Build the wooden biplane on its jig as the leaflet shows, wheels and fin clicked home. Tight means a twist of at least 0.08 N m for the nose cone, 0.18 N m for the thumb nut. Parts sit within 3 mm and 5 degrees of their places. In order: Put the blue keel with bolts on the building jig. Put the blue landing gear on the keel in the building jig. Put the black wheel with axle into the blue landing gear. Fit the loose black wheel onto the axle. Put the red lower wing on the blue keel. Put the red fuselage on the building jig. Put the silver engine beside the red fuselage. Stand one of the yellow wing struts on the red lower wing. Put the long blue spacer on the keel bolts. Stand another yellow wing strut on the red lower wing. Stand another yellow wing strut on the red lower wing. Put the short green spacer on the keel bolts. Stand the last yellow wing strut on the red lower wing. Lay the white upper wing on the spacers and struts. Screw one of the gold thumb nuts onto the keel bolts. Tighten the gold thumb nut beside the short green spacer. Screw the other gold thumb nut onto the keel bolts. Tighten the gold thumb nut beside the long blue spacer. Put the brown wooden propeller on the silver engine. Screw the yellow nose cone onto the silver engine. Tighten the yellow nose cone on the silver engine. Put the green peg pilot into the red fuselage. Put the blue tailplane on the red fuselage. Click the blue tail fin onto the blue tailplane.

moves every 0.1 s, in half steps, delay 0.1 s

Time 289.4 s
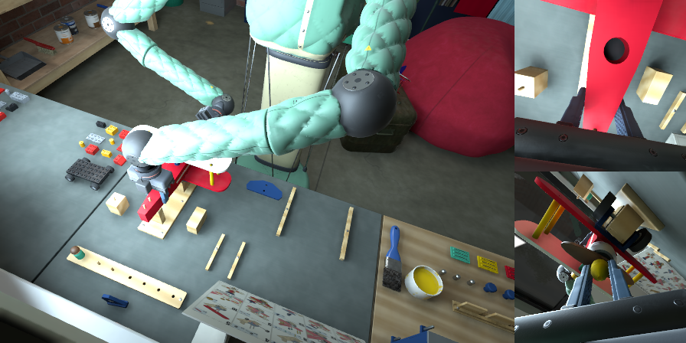C552 R462686432466501406563574477025e379639538 L440688374500600500594500465040e554578361

R503496501461500395500
R503498501462500392500e504504514
R503498501465500400500
R503498501477500438500
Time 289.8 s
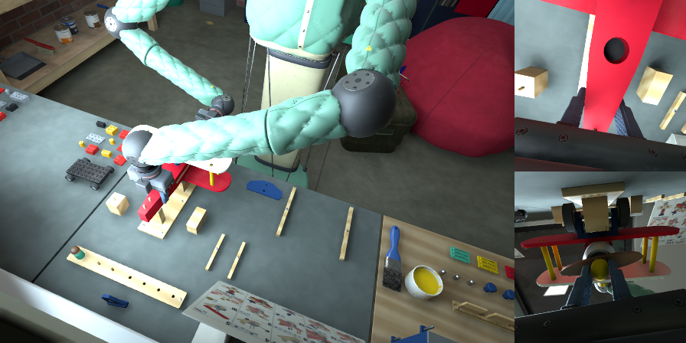C552 R462686432465500406594505465025e380641542 L440688374500600500594500465040e554578361

R503498501490500472500
hold
hold
hold
hold
